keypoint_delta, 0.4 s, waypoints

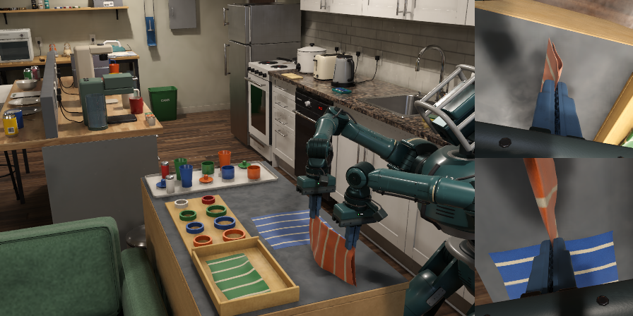R 224 683 1441, -4 100 -8, -94 -6 -32, 2. L 296 684 1245, -7 100 6, -95 -4 -32, 2. Base. Camera 811, -1 32 95, 100 2 0

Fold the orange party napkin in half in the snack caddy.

R492457500462497488471493491 L490457500471494490462499487
